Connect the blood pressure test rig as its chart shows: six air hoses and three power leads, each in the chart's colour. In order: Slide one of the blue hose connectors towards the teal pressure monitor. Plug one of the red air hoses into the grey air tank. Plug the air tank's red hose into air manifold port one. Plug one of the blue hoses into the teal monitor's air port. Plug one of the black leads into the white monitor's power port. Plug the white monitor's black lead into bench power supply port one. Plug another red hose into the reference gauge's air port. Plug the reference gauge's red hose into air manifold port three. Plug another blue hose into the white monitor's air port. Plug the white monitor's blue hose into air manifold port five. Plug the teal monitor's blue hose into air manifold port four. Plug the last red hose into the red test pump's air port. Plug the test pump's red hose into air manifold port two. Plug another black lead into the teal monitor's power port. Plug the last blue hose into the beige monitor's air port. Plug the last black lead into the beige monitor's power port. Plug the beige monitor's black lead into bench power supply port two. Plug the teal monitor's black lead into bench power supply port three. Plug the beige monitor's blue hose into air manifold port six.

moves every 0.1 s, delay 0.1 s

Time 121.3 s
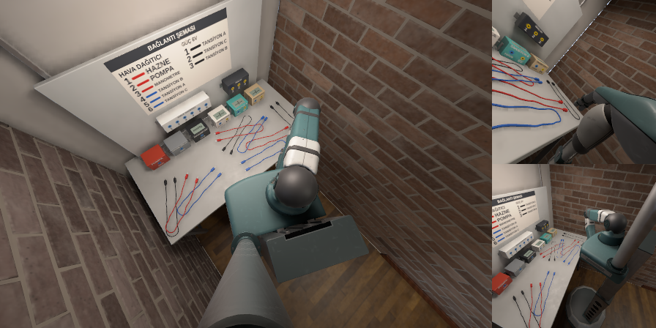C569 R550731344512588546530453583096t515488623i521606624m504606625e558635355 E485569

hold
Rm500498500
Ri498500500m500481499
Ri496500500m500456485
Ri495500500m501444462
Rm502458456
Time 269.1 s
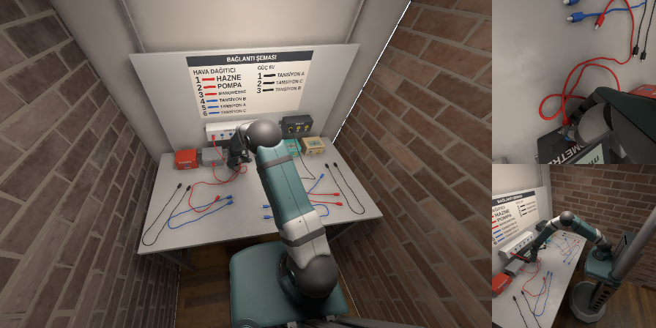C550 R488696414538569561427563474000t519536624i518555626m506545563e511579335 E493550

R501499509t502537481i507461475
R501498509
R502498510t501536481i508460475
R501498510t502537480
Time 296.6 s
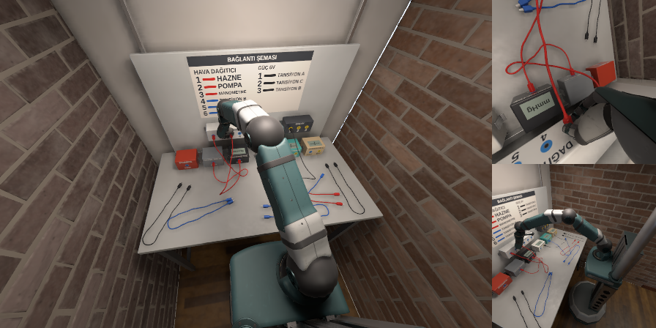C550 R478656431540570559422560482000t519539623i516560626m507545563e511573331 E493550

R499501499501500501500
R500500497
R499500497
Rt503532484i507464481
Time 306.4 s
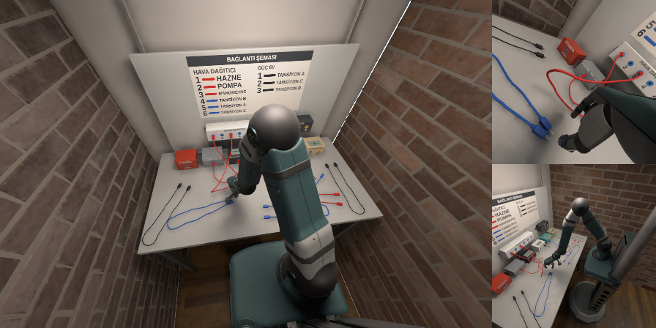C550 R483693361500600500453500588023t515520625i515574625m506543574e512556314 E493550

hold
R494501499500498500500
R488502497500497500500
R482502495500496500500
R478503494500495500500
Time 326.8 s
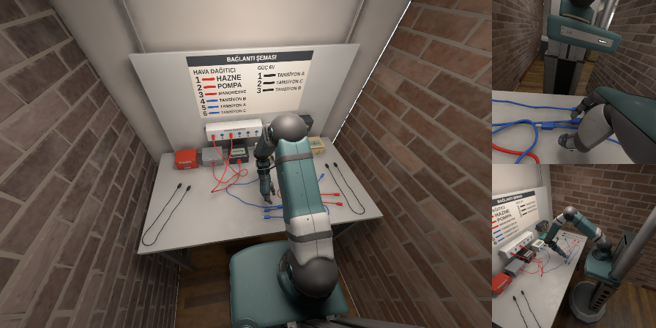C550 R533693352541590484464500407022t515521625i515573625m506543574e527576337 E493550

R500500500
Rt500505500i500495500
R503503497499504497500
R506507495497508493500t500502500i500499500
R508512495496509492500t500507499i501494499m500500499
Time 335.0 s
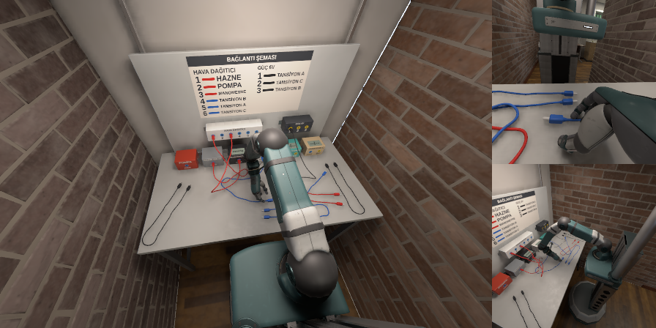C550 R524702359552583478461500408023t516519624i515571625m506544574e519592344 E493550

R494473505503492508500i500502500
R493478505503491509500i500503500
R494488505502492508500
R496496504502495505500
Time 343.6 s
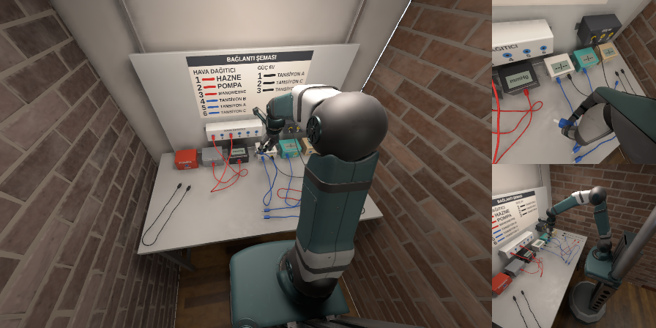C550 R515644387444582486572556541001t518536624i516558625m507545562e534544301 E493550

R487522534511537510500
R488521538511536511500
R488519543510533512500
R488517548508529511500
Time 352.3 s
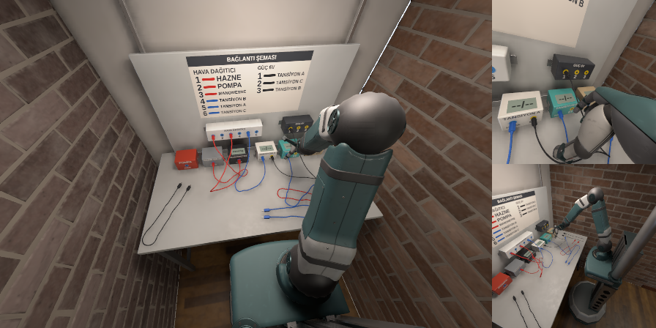C550 R563660399479596521555494584048t515504624i515589625m507543574e548547306 E493550

R549503498499478468500
R549504496498479467500
R549504494497480466500
R549506491496481466500
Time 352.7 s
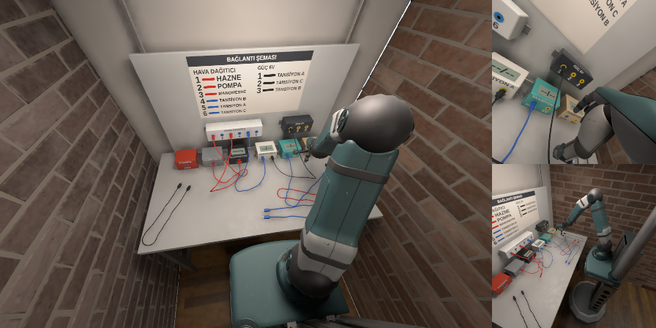C550 R584661398519596518518478596048t515504624i515589625m507543574e554549308 E493550

R548507488494483466500
R547513488493483466500
R545521490492484466500
R536531494493487472500
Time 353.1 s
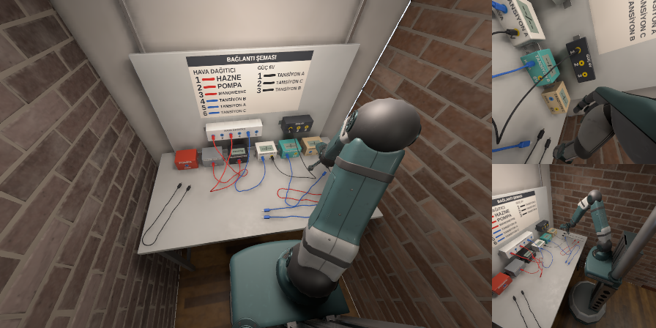C550 R606665394559578520483487598048t515504624i515589625m507543574e562554312 E493550

R523538499495491480500
R511534503497495489500
R504525503499498495500
R501513502
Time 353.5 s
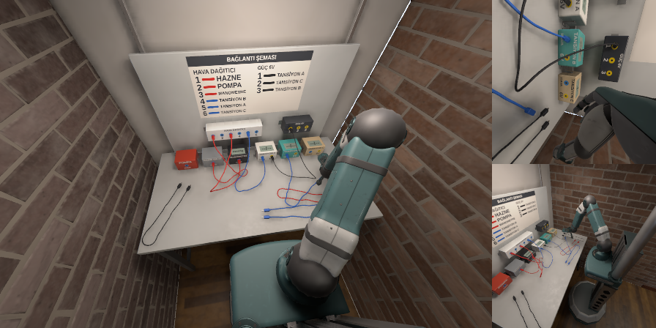C550 R615679394574563524470500595048t515504624i515589625m507543574e568564322 E493550

hold
R499500500500500500500
hold
hold
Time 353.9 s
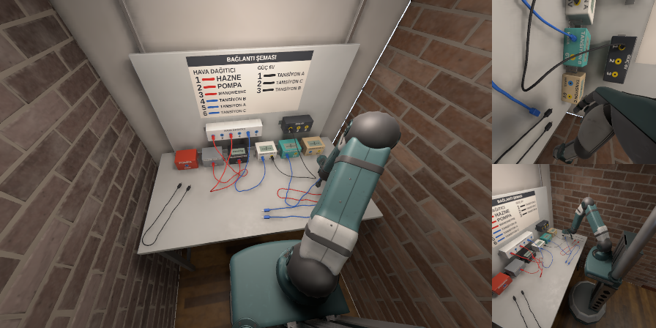C550 R615681395575562524470500595048t515504624i515589625m507543574e569565323 E493550

hold
R505500505t500511500i500491500
R510501510500501500500t500513500i500488500
R511501510t500512500i500488500
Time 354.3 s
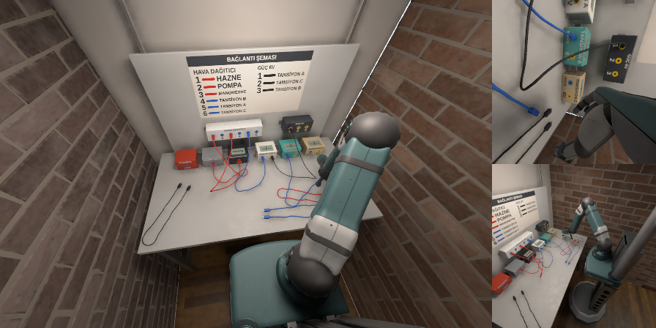C550 R617681397575562524470500595036t515511624i515582625m507543574e570566323 E493550

R509500508t500501500i500498500
Rt501508499i501492499m500500499
R501500502t500502500i500497500m499500500
Rt500503500
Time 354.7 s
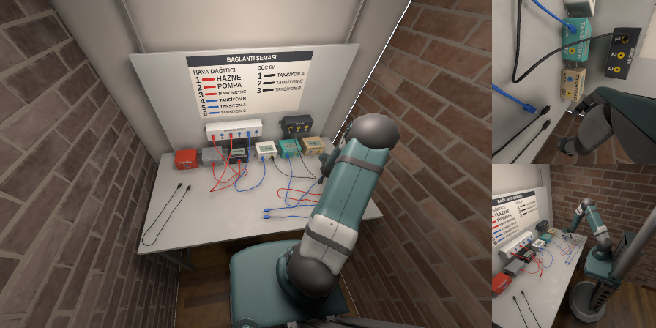C550 R619681399575562523471500596025t516519624i516574625m506543573e570568324 E493550

R500500500t500503500i500496500
R500501500t500499500i500499500m500500501
R499507499t501507499i501492499m500500499
R498515499t500499500i500502500m500500501
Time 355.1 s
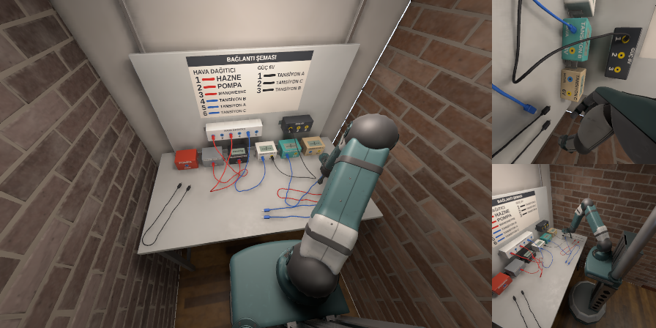C550 R619682399575562523471500596022t515520624i516572625m506543574e571568325 E493550

R496524499
R496531499t499497501
R496532499
R496531499
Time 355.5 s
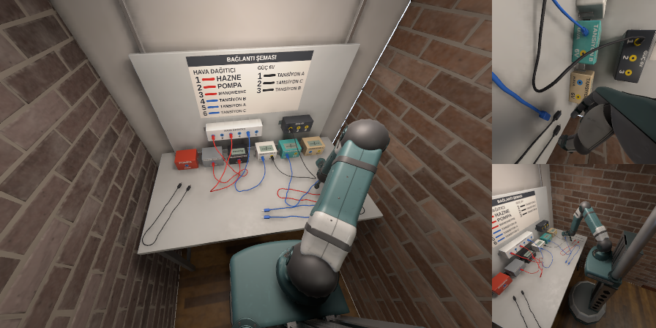C550 R617694398575562524470500595024t515519624i516574625m506543575e573577330 E493550

R497526499500500500500
R498520500
R499514500
R499510500
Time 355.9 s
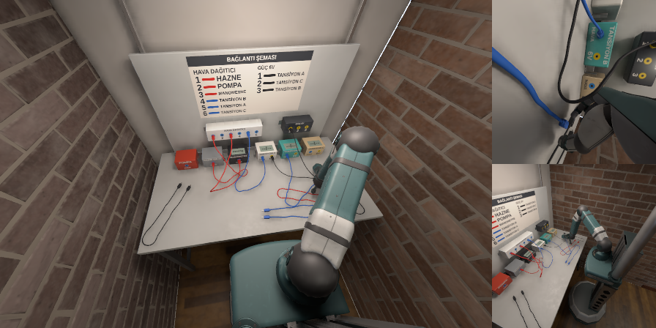C550 R617704398575562524470500595025t515519625i516574625m506543575e575584334 E493550

hold
hold
R500500499499500500500
hold
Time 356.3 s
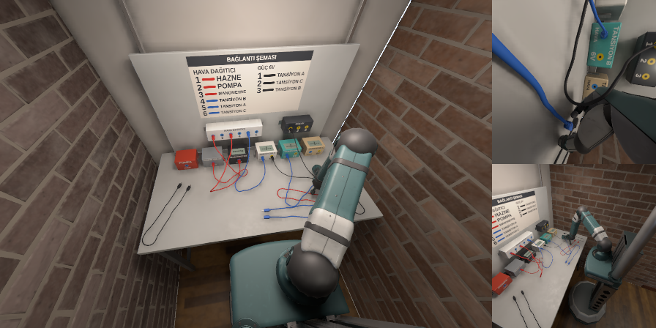C550 R617705398575562524470500595025t515519625i516574625m506543575e575585334 E493550

R500500500500500500500
Rt500507500i499496500
hold
Ri500495500
Rt500505500i500495500
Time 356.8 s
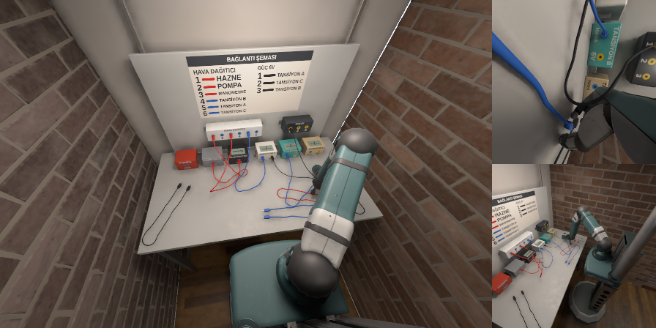C550 R617705398575562524470500595018t515525625i515571625m506543575e575585334 E493550

Rt500505500i500495500
Rt500505500i500495500
Rt500505500i500495500
Rt500505500i500495500
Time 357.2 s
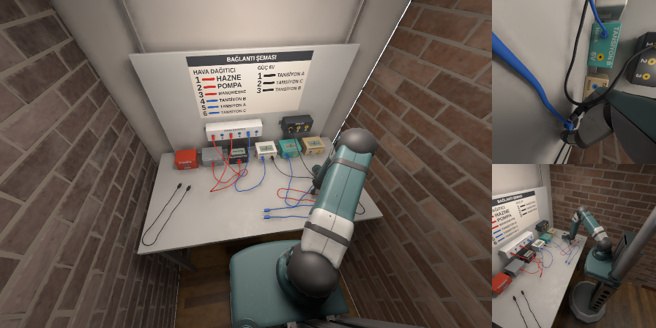C550 R617705398575562524470500595009t515530625i515566625m506543575e575585334 E493550

Rt500505500i500495500
Rt500505500i501494500
Rt500503499i500496499
Rt501510496i502489496m500500498
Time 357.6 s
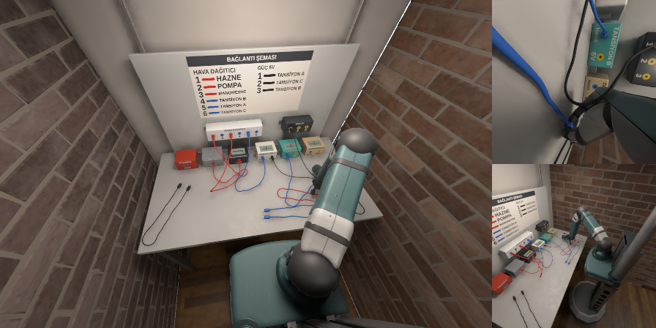C550 R617705398575562524470500595004t515534625i516562626m506543575e575585334 E493550

Rt502518493i503483493m500500497
Rt502520492i503482492
Ri503482493m500500497
Rm500500497
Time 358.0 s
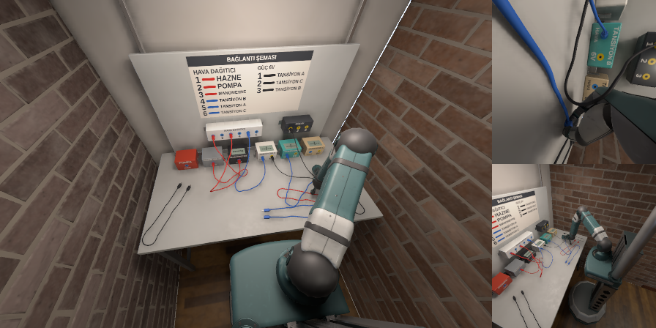C550 R617705398575562524470500595000t516536624i516559625m506543572e575585334 E493550

Rm500500497
Rm500500497
hold
Rt502517494m500500497
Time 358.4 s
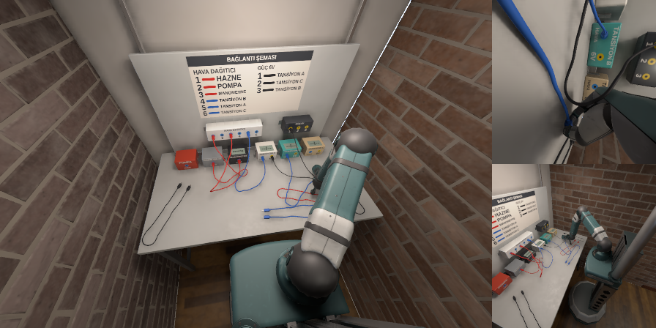C550 R617705398575562524470500595000t516537623i517560625m506544567e575585334 E493550

hold
R500501500m500500497
hold
Rm500501497
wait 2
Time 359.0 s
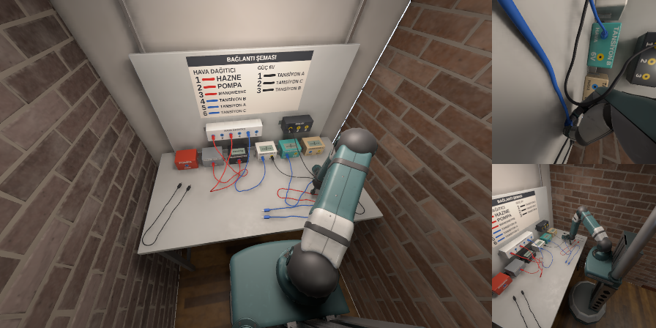C550 R617705398575562524470500595001t516537624i517560625m506544563e575585334 E493550

R500493500t503521492i503478491
R501485500t503522491i503477490
R502475499i500476489
R502468496499500499500t505521491
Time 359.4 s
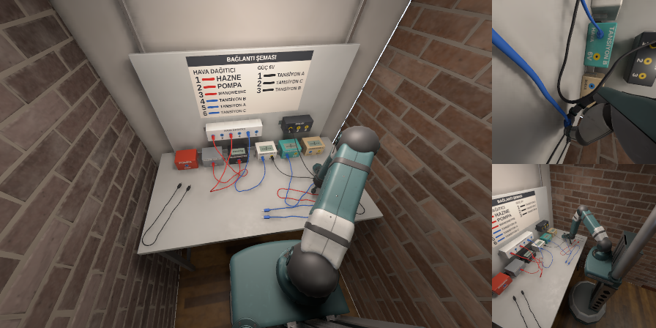C550 R617699398575562524470500595000t513537623i518560625m506545563e574580332 E493550

R502462489498500499500t507522491
R502458480498501499500i502477490
R502459469497501498500
R501464460495501497500
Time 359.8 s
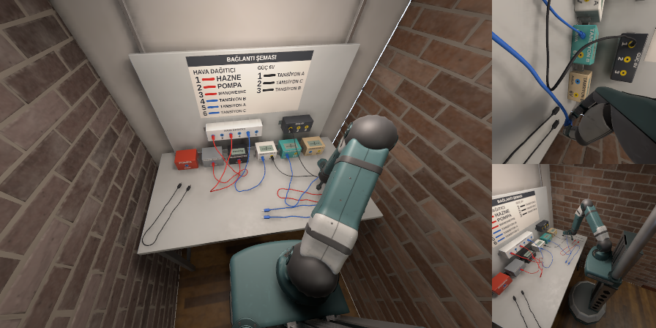C550 R617682390576561521471504595000t516537624i519560625m506545563e570565321 E493550

R500472452494501496500
R499478448494501496500
R496483446493501496500
R492486450493500496500
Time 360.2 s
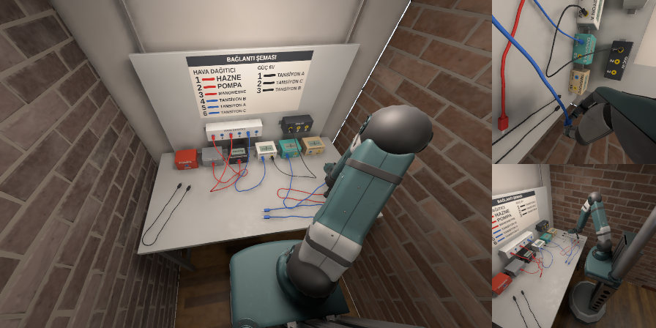C550 R616672369580558515472514595000t516537624i519560625m506545563e566552307 E493550

R480483472493495497500
R469479498493490498500
R462477516493487499500t506522490i501476489
R459476525494486500500
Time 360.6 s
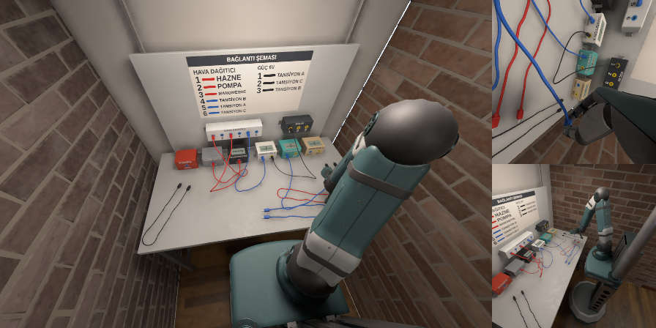C550 R604663365580557520461524589000t516537624i519560625m506545563e556544297 E493550

R456476526494485500500
R454475524495485500500
R451474521495485500500t502522491i503477490
R450474518495485500500
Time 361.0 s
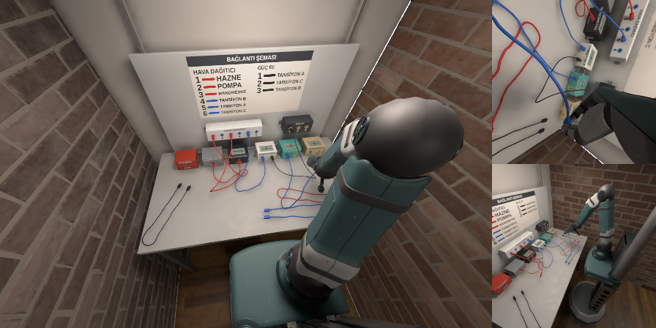C550 R585653374575559532443531576000t521537623i515559625m506545563e546539288 E493550

R449474514495485499500t499521491
R448474510495485499500
R447474505495485499500
R447473502495485499500
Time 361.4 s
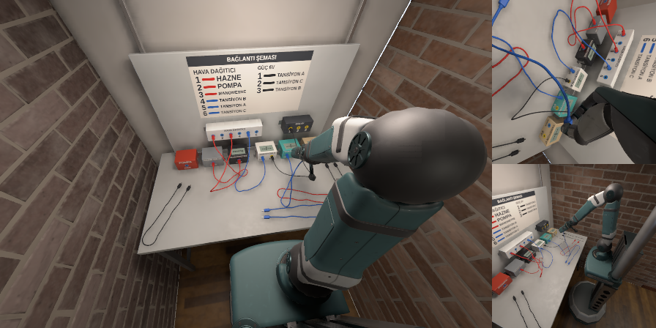C550 R564642379567560543429537560000t521537623i516559625m506545563e540537277 E493550

R447472498495485499500t498521492
R448472494496484498500
R448472490496484498500
R449473487495484498500t497521492
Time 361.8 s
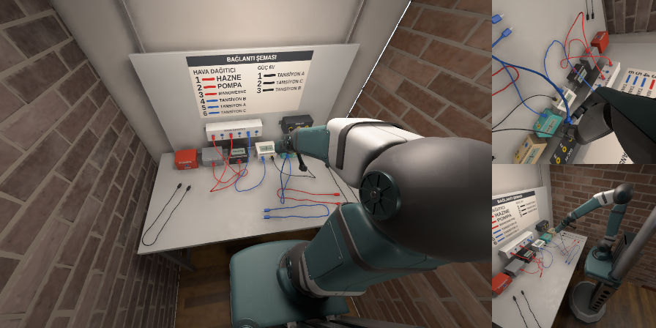C550 R543630376559561553419543540000t521537624i516560625m506545563e538536265 E493550

R449477488496484498500
R450485493497484497500
R455504508500485497500
R460522524503486497500
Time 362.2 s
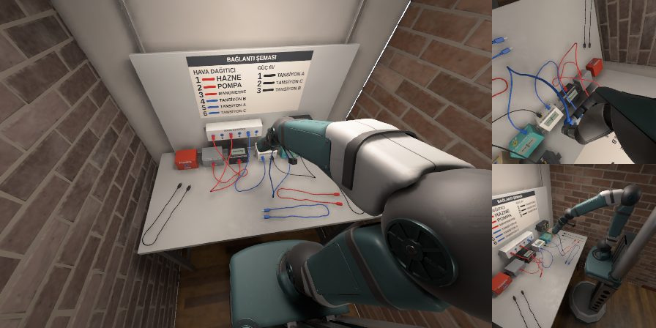C550 R524624375548561563414548519000t519537624i516560625m506545563e539536262 E493550

R462533531504488497500
R462536530505488497500
R463536528505489498500t498522491
R463537527505490498500
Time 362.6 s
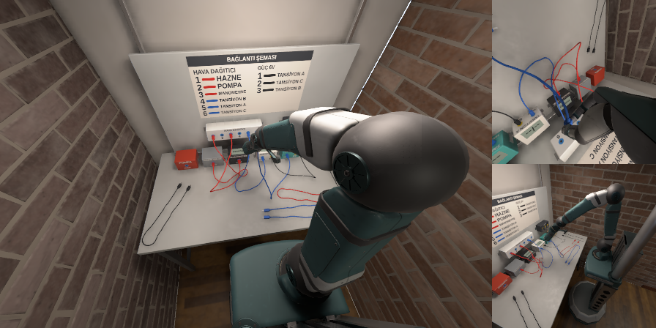C550 R510638388539555574414551508000t518537624i516560625m506545563e533538283 E493550

R463537530505490498500
R465535532505491498500
R469531537504493498500t501521491i505476489
R474526541503496499500
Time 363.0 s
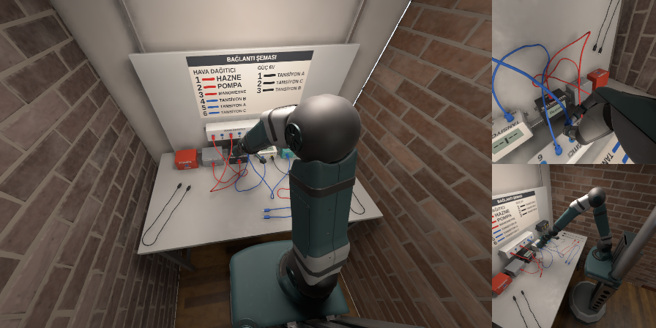C550 R496653402532549581416554501000t515537624i516560625m506545563e524546304 E493550

R480520539
R487513534
R492507525501500500500
R495505516
